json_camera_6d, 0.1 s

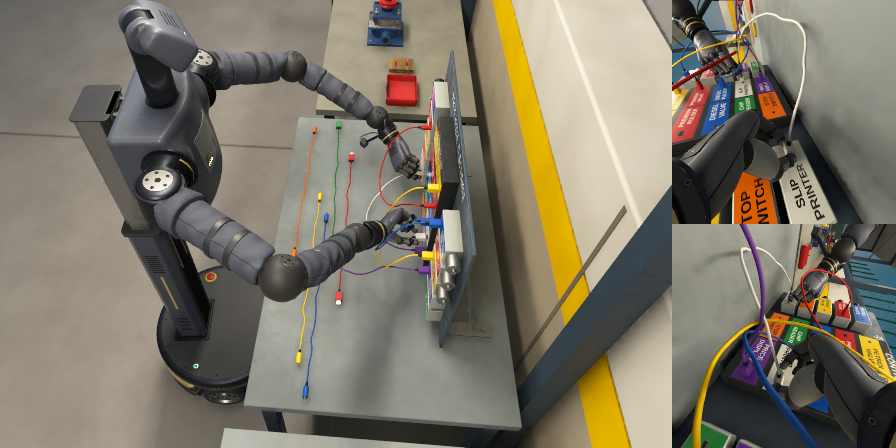R 216 32 1406, 86 36 36, 6 -77 63, 13, tips 15 27 124, 15 67 125, 6 43 73, -10 41 63, -22 39 59. L 266 -165 1643, 81 45 37, 15 -78 61, 3, tips 19 -35 123, 16 -62 125, 7 -45 62, -11 -43 56, -22 -41 50. Base. Camera 1260, 0 -62 -78
{"right": {"position": [0.216, 0.032, 1.406], "rotation": [-0.509, 0.521, 0.686, 0.060, -0.773, 0.632], "gripper": 0.013, "thumb": [0.015, 0.027, 0.124], "index": [0.015, 0.067, 0.125], "middle": [0.006, 0.043, 0.073], "ring": [-0.010, 0.041, 0.063], "little": [-0.022, 0.039, 0.059]}, "left": {"position": [0.266, -0.165, 1.643], "rotation": [-0.565, 0.440, 0.698, 0.149, -0.778, 0.611], "gripper": 0.003, "thumb": [0.019, -0.035, 0.123], "index": [0.016, -0.062, 0.125], "middle": [0.007, -0.045, 0.062], "ring": [-0.011, -0.043, 0.056], "little": [-0.022, -0.041, 0.050]}, "base": [0.000, 0.000, 0.000]}

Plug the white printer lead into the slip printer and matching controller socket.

{"right": {"position": [0.212, 0.035, 1.410], "rotation": [-0.565, 0.484, 0.668, 0.072, -0.777, 0.625], "gripper": 0.014, "thumb": [0.015, 0.026, 0.124], "index": [0.015, 0.067, 0.125], "middle": [0.006, 0.043, 0.074], "ring": [-0.010, 0.041, 0.065], "little": [-0.021, 0.039, 0.060]}, "left": {"position": [0.278, -0.165, 1.648], "rotation": [-0.562, 0.445, 0.697, 0.137, -0.781, 0.609], "gripper": 0.000, "thumb": [0.020, -0.066, 0.108], "index": [0.023, -0.026, 0.107], "middle": [0.007, -0.045, 0.062], "ring": [-0.011, -0.043, 0.055], "little": [-0.022, -0.041, 0.050]}, "base": [0.000, 0.000, 0.000]}
